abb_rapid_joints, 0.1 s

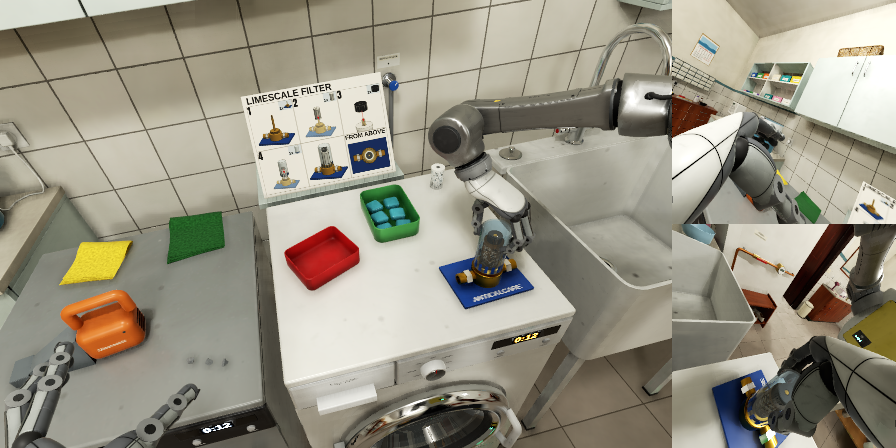R joints 110 15 -111 54 -46 109 5, 571 32 132, 0 1 -100, -73 -68 -1, 50, tips 13 16 134, 26 81 135, 7 84 135, -11 77 131. L joints -46 38 93 137 -106 49 -106, 258 571 338, 96 -6 -28, -18 -89 -41, 104, tips 9 10 133, 25 -112 135, 6 -113 135, -11 -113 131. Torso joints 640. Base. Camera 69 350 663, 75 0 -66, -10 -99 -10
T_ROB_R: MoveAbsJ [110.5,15.5,-110.8,53.5,-46.0,109.3,5.0], vmax, fine, tool0;
T_ROB_R: g_MoveTo 50.3;
T_ROB_R: Set_thumb [12.9,16.1,133.8];
T_ROB_R: Set_index [25.7,81.1,135.3];
T_ROB_R: Set_middle [7.0,84.0,135.1];
T_ROB_R: Set_ring [-11.4,77.3,131.3];
T_ROB_L: MoveAbsJ [-46.1,37.9,93.3,137.5,-105.7,49.3,-106.5], vmax, fine, tool0;
T_ROB_L: g_MoveTo 103.7;
T_ROB_L: Set_thumb [8.8,9.9,133.1];
T_ROB_L: Set_index [24.9,-112.5,134.8];
T_ROB_L: Set_middle [6.5,-112.5,135.3];
T_ROB_L: Set_ring [-11.4,-113.2,131.3];
Set_torso [640.1];
Set_base [0.0,0.0,0.0];

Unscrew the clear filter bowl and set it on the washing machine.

T_ROB_R: MoveAbsJ [115.4,15.0,-111.2,61.0,-57.7,105.8,-16.6], vmax, fine, tool0;
T_ROB_R: g_MoveTo 35.8;
T_ROB_R: Set_thumb [14.0,38.9,129.7];
T_ROB_R: Set_index [23.6,69.2,133.3];
T_ROB_R: Set_middle [6.7,76.0,133.4];
T_ROB_R: Set_ring [-11.4,76.9,131.3];
T_ROB_L: MoveAbsJ [-46.2,38.2,93.6,137.4,-105.6,49.4,-106.3], vmax, fine, tool0;
Set_torso [638.4];
Set_base [-0.1,0.0,0.0];
